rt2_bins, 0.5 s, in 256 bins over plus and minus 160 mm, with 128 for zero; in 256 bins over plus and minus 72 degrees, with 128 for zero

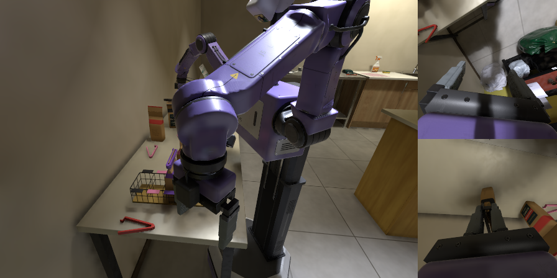R 278 -704 1030, 9 -1 -100, 14 99 0, 21. L 440 420 1137, 0 0 -100, -51 86 0, 94. Base. Camera 509 655 1440, -28 -84 -47, -95 31 2

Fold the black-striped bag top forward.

0 129 129 109 129 133 128 225 128 128 128 128 128 128 0 128 128 128
